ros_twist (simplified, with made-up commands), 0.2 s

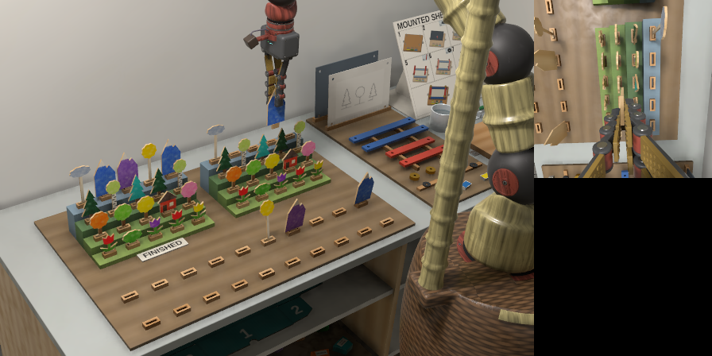R 612 306 261, -1 0 -100, 95 32 -1, 3. Base. Camera -1031 849 1155, 80 -26 -55, -28 -96 4

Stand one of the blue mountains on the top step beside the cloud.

twist: {linear: {x: 0.121, y: 0.180, z: -0.014}, angular: {x: 0.00, y: 0.00, z: 0.00}}
gripper: {position: 0.000}
cmd_vel: {linear: {x: 0.000, y: 0.000}, angular: {z: 0.00}}
